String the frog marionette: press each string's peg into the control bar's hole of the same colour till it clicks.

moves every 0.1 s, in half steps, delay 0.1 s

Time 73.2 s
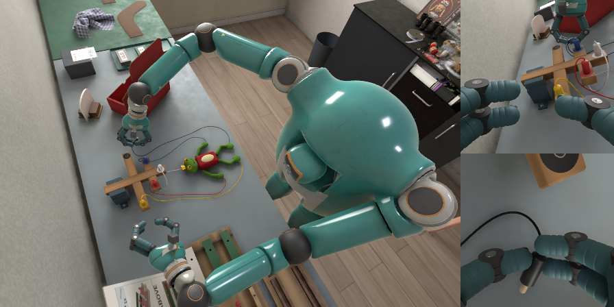C557 R429704385473593474405470494004t500487630i512506630m488511632e495629447 L464672299442523578578543546026t500522629i512479630m488479630e564672286

R561448476466500517500
R556450473465498516500t500502499
R546450469464496513500i500501501
R536452468463494511500m500496498
R522452464463494511500
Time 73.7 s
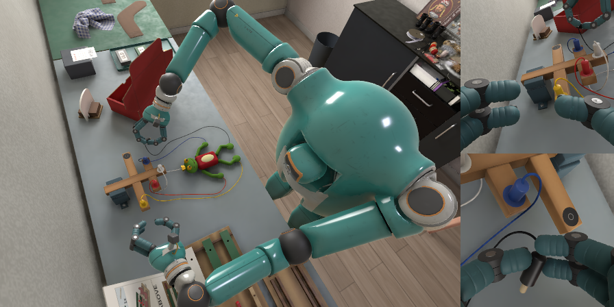C557 R444688376459572445412454506005t500487630i512507630m488511633e508611460 L464672299442523578578543546026t500522629i512479630m488479630e564672286

R511456462462494510500
R502466466468496507500
R492478474476498504500e492498493 Le500498500
R488482477479496504500e487494487 Le502500501
R486480477478496506500
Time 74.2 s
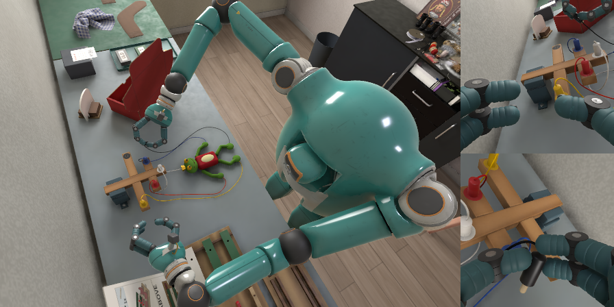C557 R444679368456553427414450515005t500487630i512507631m488511633e508609461 L464672299442523578578543546026t500522629i512479630m488479630e564672286

R476484474472494504500
R463488473466494503500
R452500478464494502500
R446516489464494502500
R452532502467494501500
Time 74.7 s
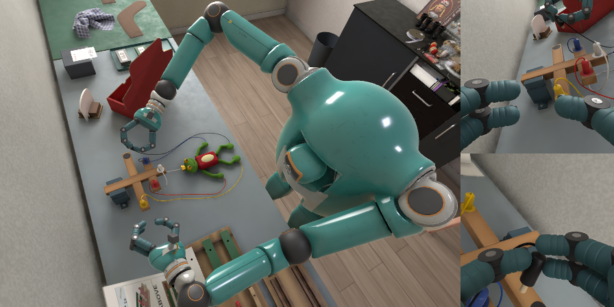C557 R433676361460524412415454526005t500487630i512507631m488511633e500620454 L464672299442523578578543546026t500522629i512479630m488479630e564672286

R464544513472496500500
R478540517481498500500
R491530515488500500500
R497516510
R498506503
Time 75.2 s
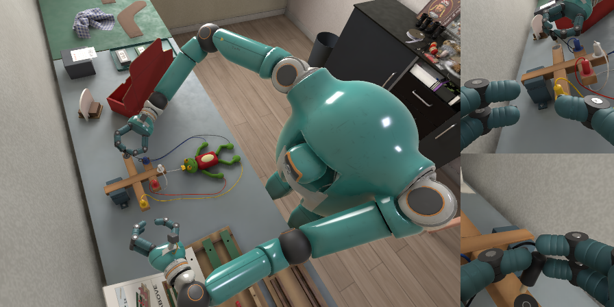C557 R427685365462510408415458531005t500487630i512507631m488511633e497632450 L464672299442523578578543546026t500522629i512479630m488479630e564672286

hold
hold
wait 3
R498498499
hold
hold
